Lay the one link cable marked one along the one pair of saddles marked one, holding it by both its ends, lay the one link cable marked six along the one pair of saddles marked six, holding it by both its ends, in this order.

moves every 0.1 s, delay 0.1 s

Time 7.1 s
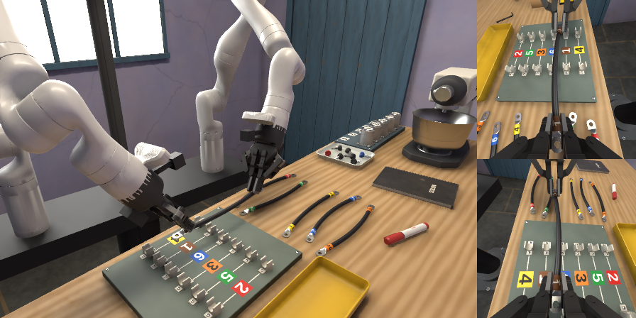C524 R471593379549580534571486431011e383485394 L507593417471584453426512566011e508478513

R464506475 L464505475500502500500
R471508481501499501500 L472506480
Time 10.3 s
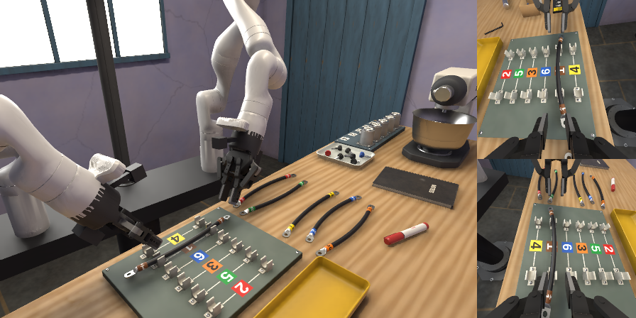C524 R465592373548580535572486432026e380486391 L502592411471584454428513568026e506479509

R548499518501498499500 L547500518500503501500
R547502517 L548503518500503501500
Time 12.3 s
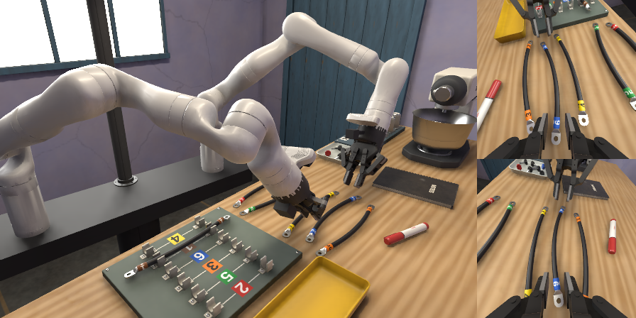C524 R544601404550577541577483438023e432529400 L581600442463583457441515579026e550506518

hold
hold
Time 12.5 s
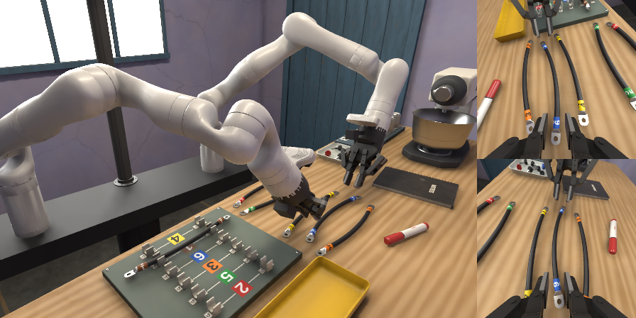C524 R544600404550576541577483438023e432529400 L580600442463583457441515579026e550506518

hold
R501504499 L500504500
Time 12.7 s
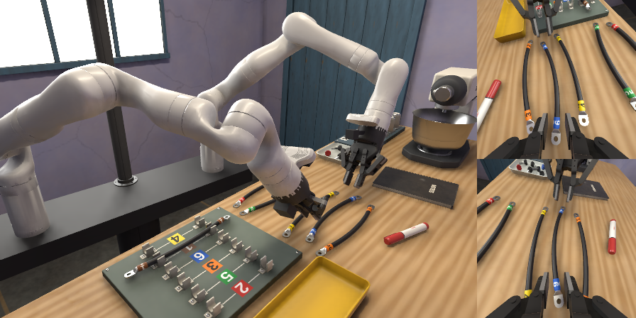C524 R544600404550576541577483438023e432529400 L580600442464583457441515579026e550505518

R501508498500499500500 L501509499
R501515498500498500500 L501515498
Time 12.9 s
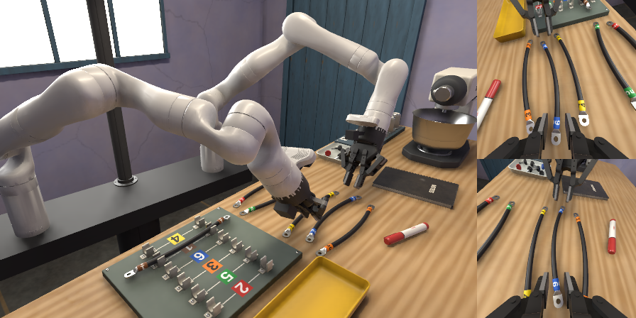C524 R545602403550576541577483439023e433530399 L581602441464583457441515579026e551506518

R502517497 L501517498500500500497
R502516498500499500500 L501515498
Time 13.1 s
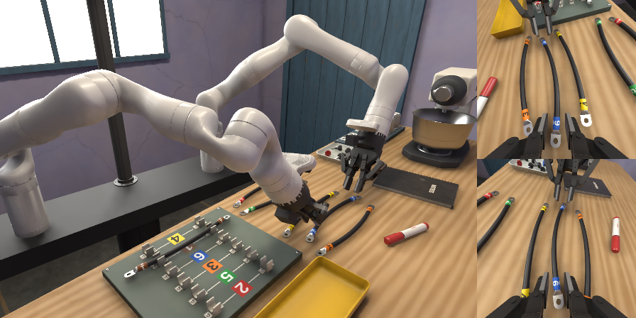C524 R545606403549577542578483440023e434533399 L581606441464583457441515579026e552508517

R502512498 L500513499
R501508499 L500508499
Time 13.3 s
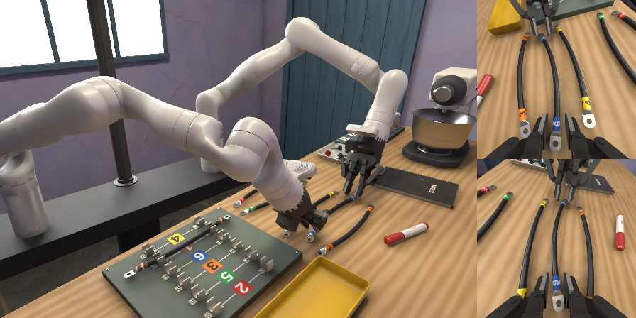C524 R545608402549576542578483440023e434535398 L581609441463583457441515579023e553510517

R501506500 L501504499
L500502500
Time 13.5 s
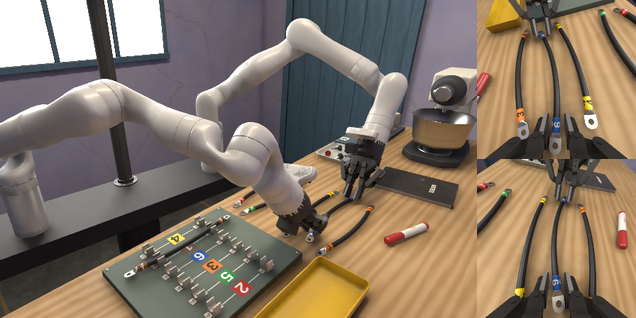C524 R546610402549576542578483440023e435536398 L581610440463583457441515579023e553510517

R500501500 L500501500
hold
R499501500500500500477 L500501500500500500477
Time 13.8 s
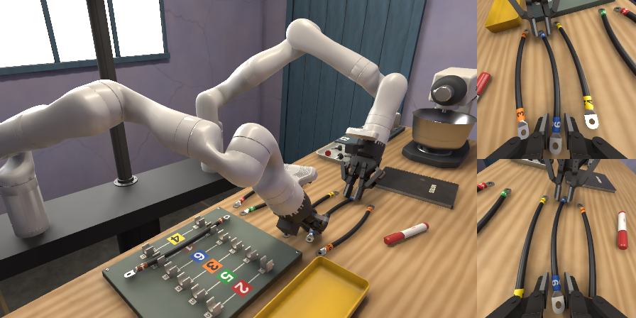C524 R546610402549576542578483440023e435536398 L581610440464583457441515579023e553510517

hold
hold
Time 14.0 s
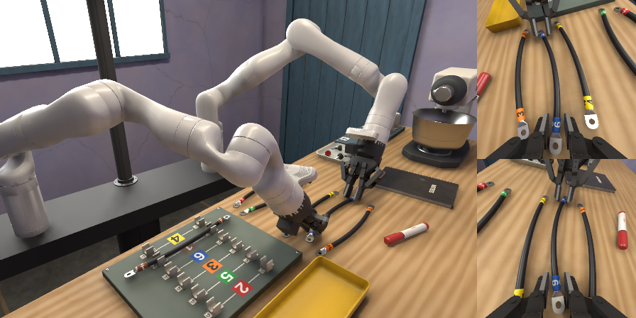C524 R546610402549576542578483440022e434536398 L581610440464583457441515579023e553510517

hold
hold
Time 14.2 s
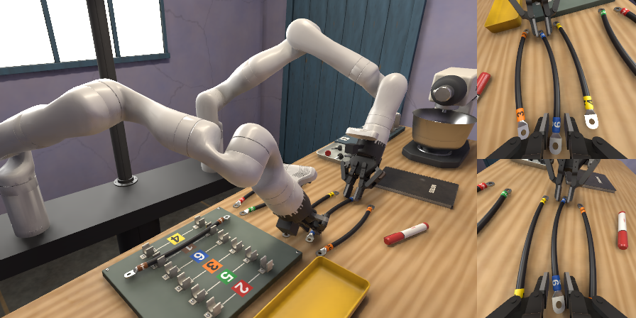C524 R545610402549576542578483440015e434536398 L581610441464583457441515579014e553510517

hold
R501500500
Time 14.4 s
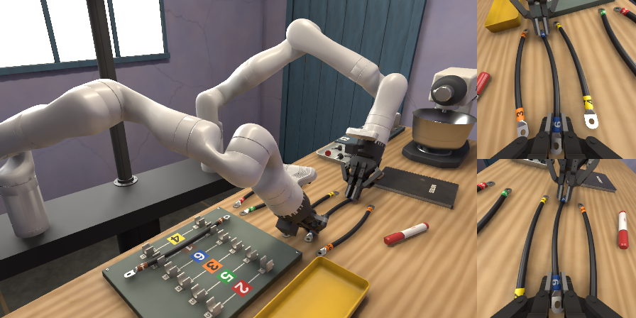C524 R545610402549576542578483440011e434536398 L581610441463583457441515579011e553510517

hold
hold
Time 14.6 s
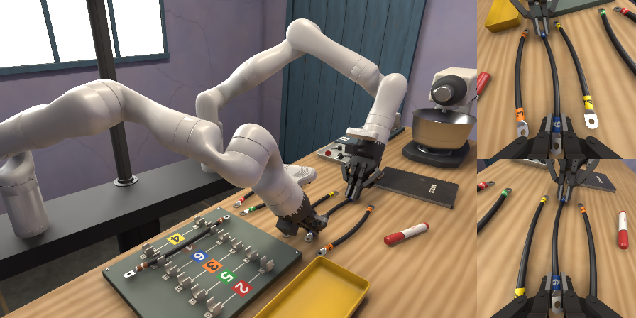C524 R545610402549576542578483440011e434536398 L581610441463583457441515579011e553510517

R500494500 L500495499
R499487500 L499488499
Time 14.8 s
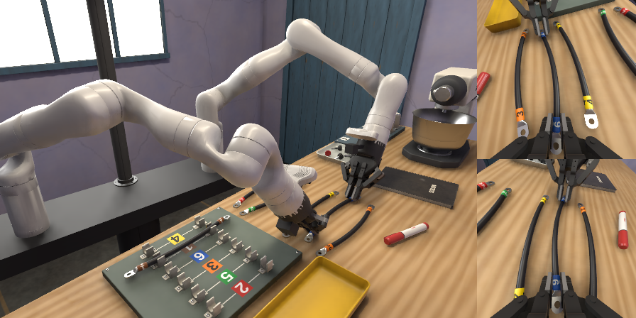C524 R545610402549577542578483440011e434536398 L581610441463583457441515579011e553510517

R498475498 L497475498
R494467496 L493467496
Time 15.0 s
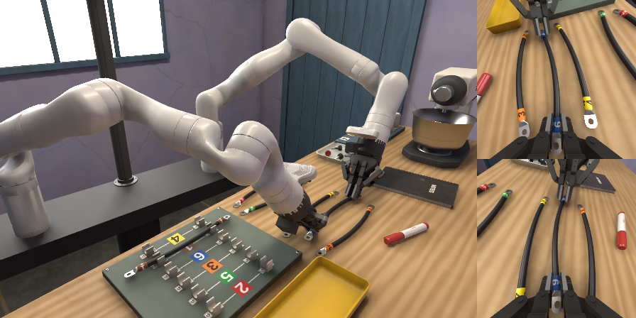C524 R545606402549576542578483440011e433534398 L581607440464583457440515579011e551508517

R482466491 L482466490
R471471485e477461496 L470471485e476477494
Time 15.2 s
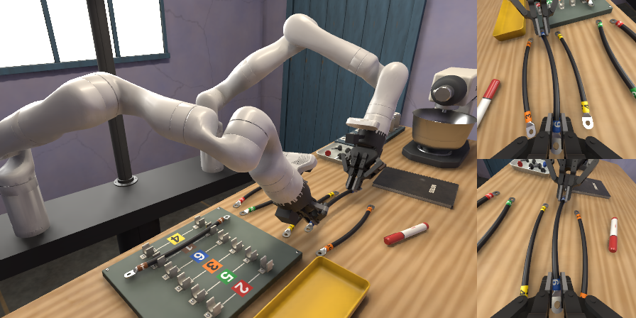C524 R543599401549576542578483440011e430527398 L579599439464583457440515579011e548503517

R463482480501501500500e472460493 L461482481500499501500
R459492480501501500500 L460492479500497500500
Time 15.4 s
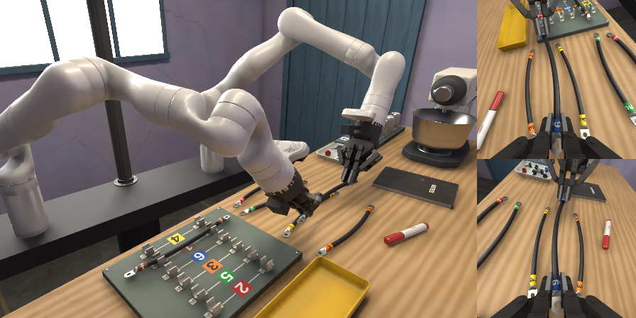C524 R536593397550576541578482440011e424518396 L571593435464583457440515579011e542498516

R456499479501501500500 L457499478500497500500
R455499478500502500500 L455499478500497500500
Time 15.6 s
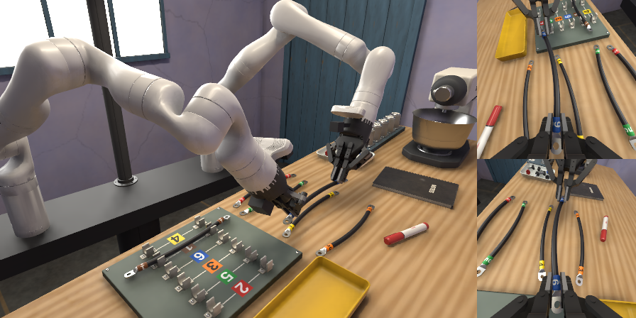C524 R527592392550576541577482439011e417511393 L562593430464583456438514577011e537494514

R455500478500502501500 L455499478500496500500
R455501479501502501500 L456500478500495500500
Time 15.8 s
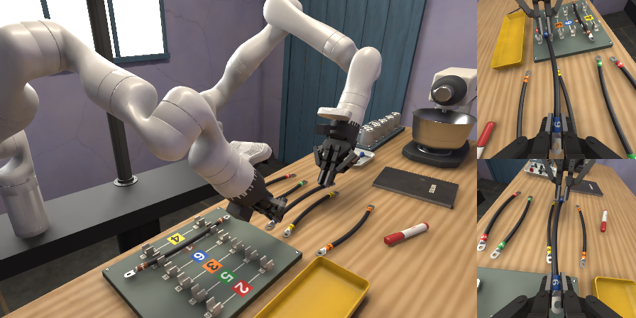C524 R517592387551576540576482437011e409505391 L552592425465583456437514576011e531491513

R455501478501502501500 L456500477500495500500
R456500477500503500500 L455500477500496500500
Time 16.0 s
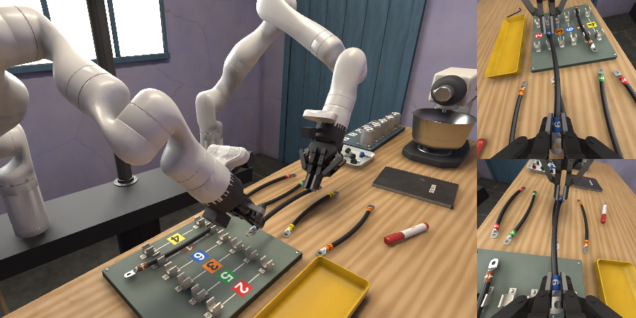C524 R507592382551576540575483436011e402501389 L543592420467583455434514574011e526488511

R455500477e472484495 L455500478499496500500
R455501477500502500500 L455500478499496499500
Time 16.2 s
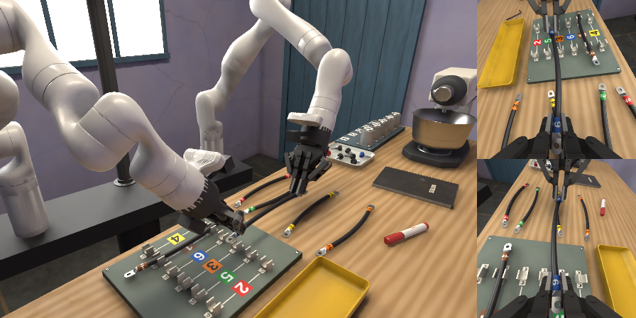C524 R497592376552576538574483435011e396497387 L533592415468583454432514572011e521486509

R456501477 L456501478500497499500
R456502477501502500500 L457501477500497500500
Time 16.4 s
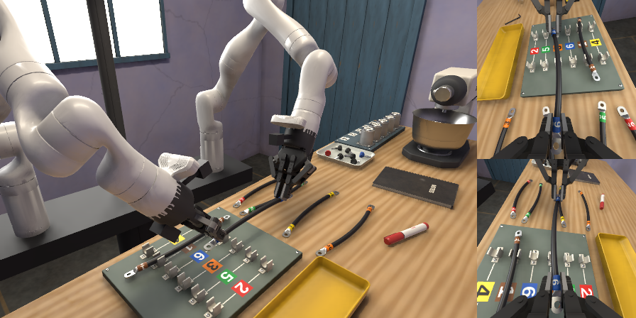C524 R487592371553576537573482434011e390495385 L523593410470583452430514570011e516484507

R459504480 L459503479e478497486
R464505482 L464505482
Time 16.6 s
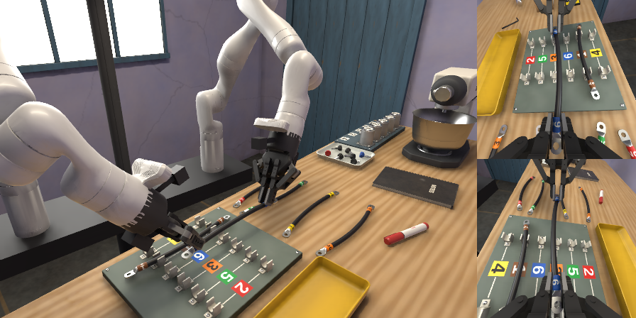C524 R477593366554576537572483432011e384493383 L513593404470583452428514568011e512484503

R471507486500500501500 L471506486
R477508489 L478508489500499500500
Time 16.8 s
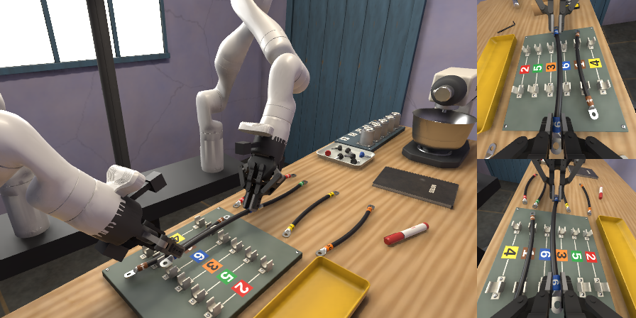C524 R470594362554576537572483432011e381493382 L506594401471583452428514568011e509484500

R485508492 L485507492
R491506495 L491505495
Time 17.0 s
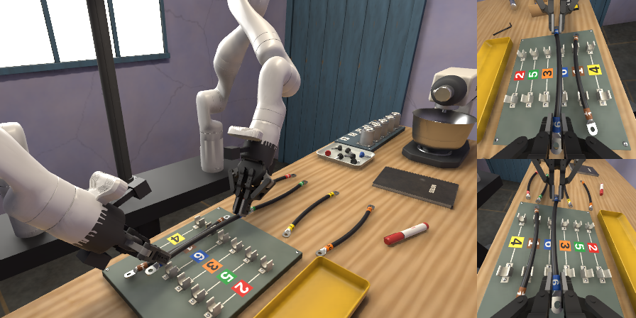C524 R465596360554576537571483432011e379493380 L502596398471583452428514568011e508485498

R496503499 L497503498
hold
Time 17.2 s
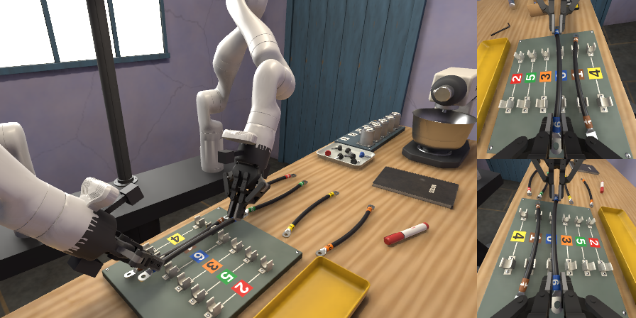C524 R464597359554576537572483432011e378494380 L500597397471583452428514568011e507485498

hold
hold
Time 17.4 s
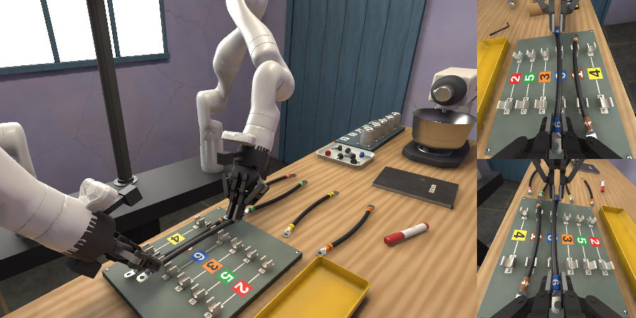C524 R464597359553576537572483432011e378494380 L500597397471583452428514568011e508485498

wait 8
R500503500 L499503501
R500507500 L499507501
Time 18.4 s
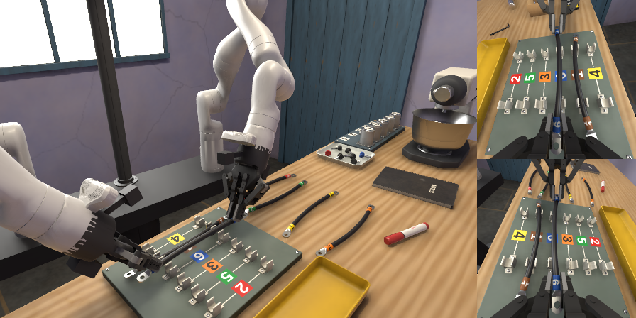C524 R464597359553576537572483432011e379494380 L500597397471583452428514568011e508485498

R500511500 L500511501
R500512500 L500512501
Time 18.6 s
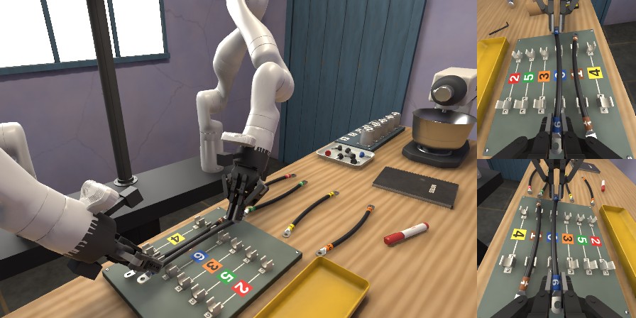C524 R464599359553576537572483432011e379495378 L500599398471583452428514568011e509486497

R500511500 L499511500
R500509500500499501500 L500509500
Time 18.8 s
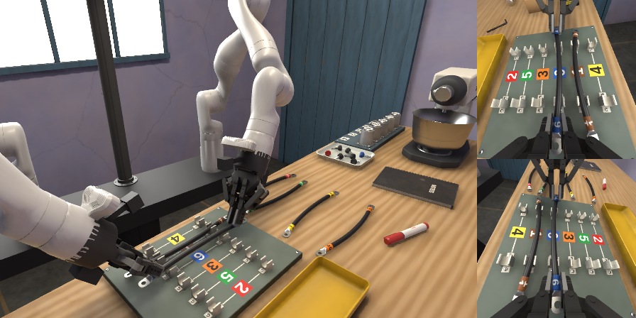C524 R464602359553576537572483432011e379496377 L500602398471583452428514568011e510487496

R500505500 L501506500500499500500
R500503500500500500515 L501504500500499500515
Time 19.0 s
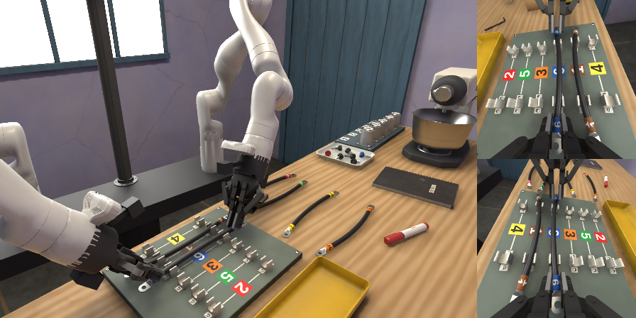C524 R464604359552576538572483433011e380497377 L500604398471583452428514568011e510488496

hold
R500501500
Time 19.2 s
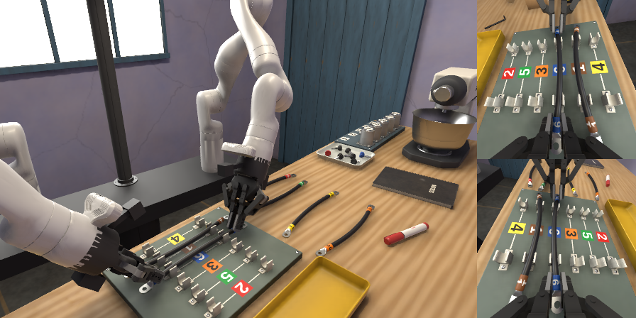C524 R464604359553576538572483433011e380497377 L500604398471583452427514567011e511488496

hold
hold
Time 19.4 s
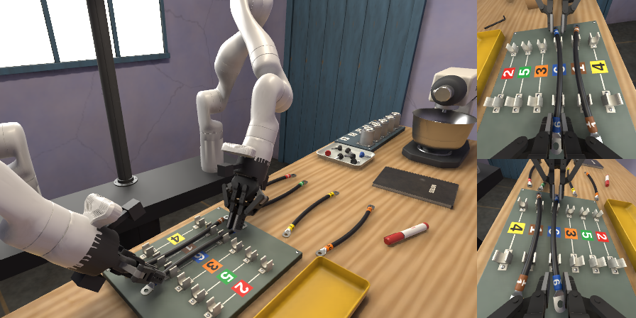C524 R464604359553576538572483433026e380497377 L500604398471583452427514567014e511488496

hold
hold
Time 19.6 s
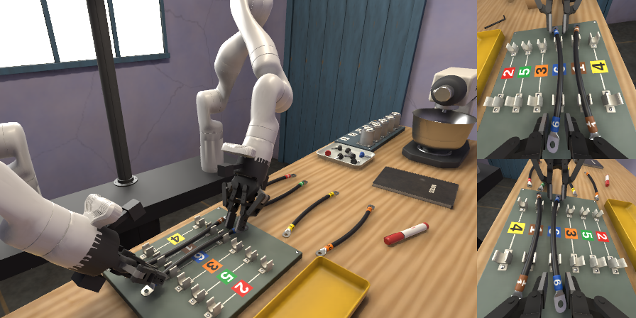C524 R464604359553576538572483433026e380497377 L500605398471583452427514567026e511488496

hold
hold
R499495500 L499495500
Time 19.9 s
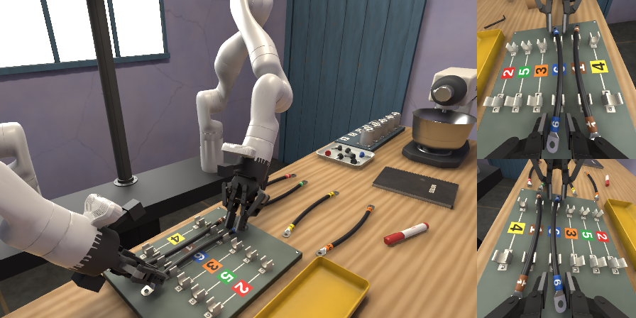C524 R464604359553576538572483433026e380497377 L500605398471583452427514567026e511488496

R498488501500500500506 L498488501500500500507
R497478503e497487513 L498478503
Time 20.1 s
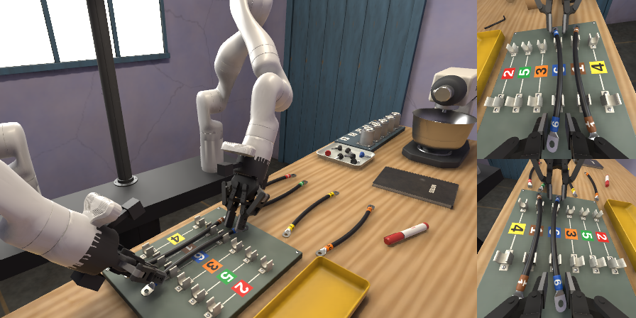C524 R464602359553576538572483433026e379496378 L499602398471583452427514567026e509487497

R494470504500500500540 L498470506500500500540
R487464507500500500540 L497463513500500500540
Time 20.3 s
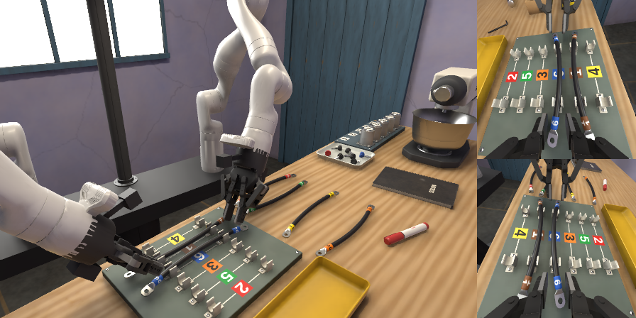C524 R462596361553576538572483433026e378492381 L499596399471583451427514567038e507484500

R478462507500500500540 L496461522500500500540
R470464510500500500540 L497464530500500500534
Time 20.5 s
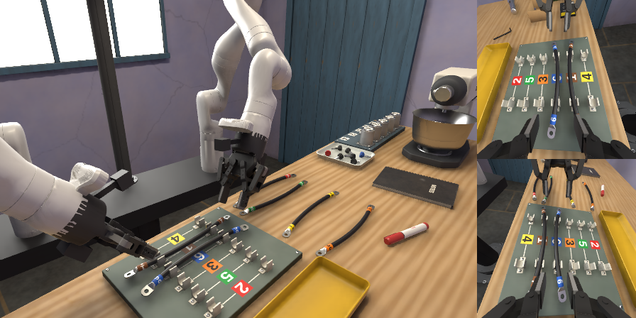C524 R458587362553576537572483433044e373487386 L498587404472583451427515567066e503479507

R467468510500500500540 L497468534
R469473509500499500527 L497473532
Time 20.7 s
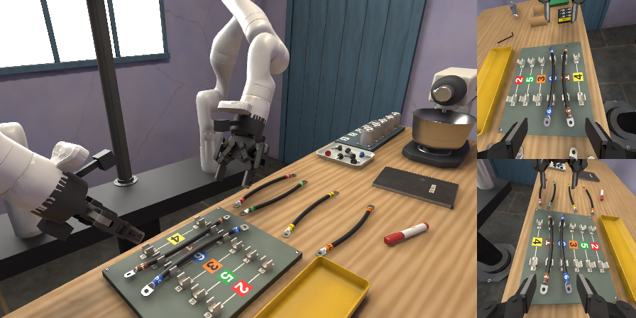C524 R450580364553576537571482432073e368482392 L497579411472582451427515567085e499474516

R474478507 L499479527
R482485505 L499486519501501500500
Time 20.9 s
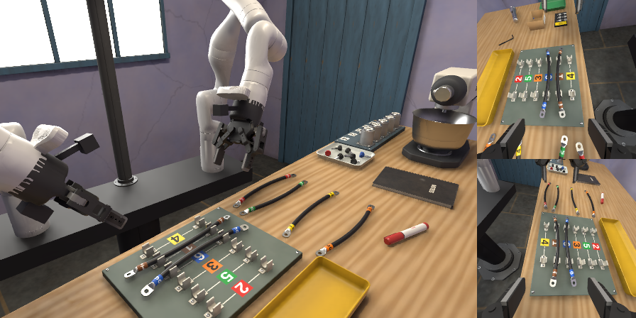C524 R444575366553576537572482433085e364479396 L497575418472582451427515567085e496472522

R489491503 L499491512
R495497502 L500497505
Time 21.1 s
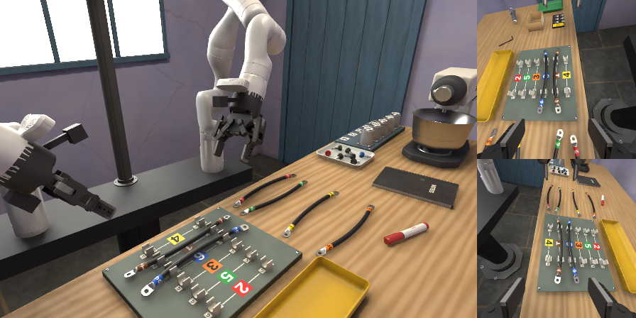C524 R442572366553576537572482433085e362478397 L497572420472583451428515567085e494471525

hold
hold
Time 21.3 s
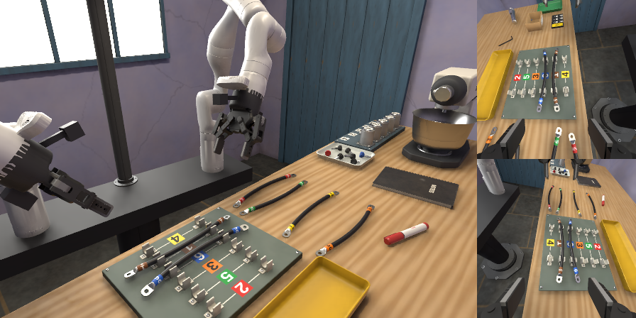C524 R441572367553576537572482433085e362477398 L497572421472583452428515567085e494470525

hold
hold
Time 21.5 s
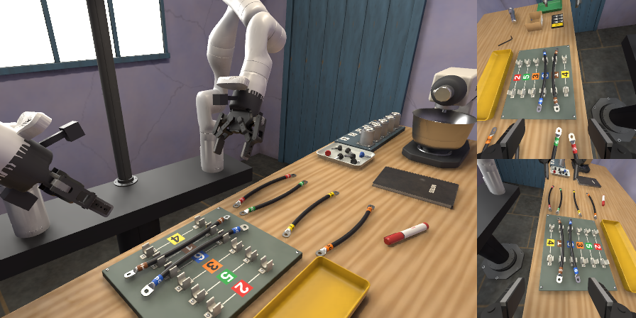C524 R441572367553576537572483433085e362478397 L497572421471583452428514567085e494471525

L500500500
hold
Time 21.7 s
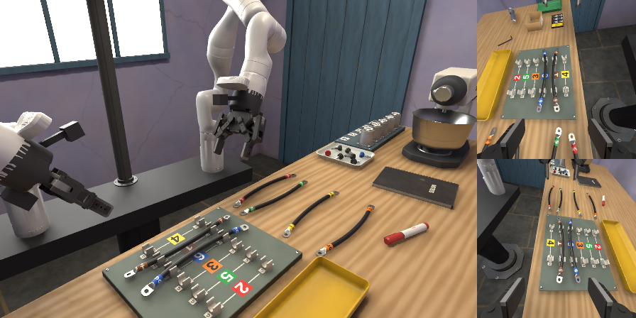C524 R441572367553576537572483433085e362478397 L497572421471583452428514568085e494471525

hold
hold
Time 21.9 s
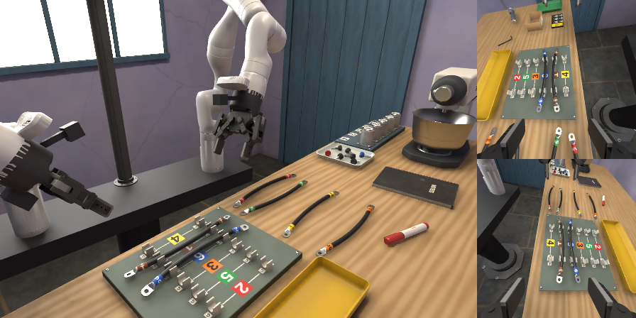C524 R441572367553576537572483433085e362478397 L497572421471583452428514568085e494471525

hold
hold
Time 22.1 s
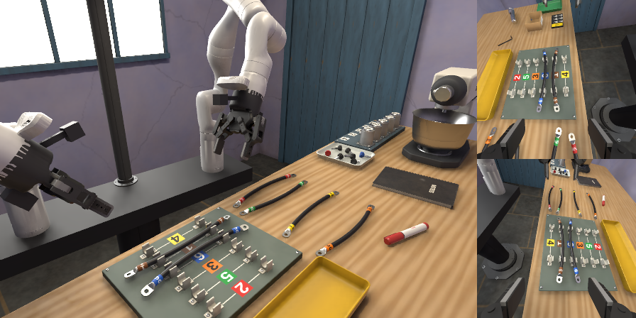C524 R441572367553576537572483433085e362478397 L497572421471583452428514568085e494471525

done
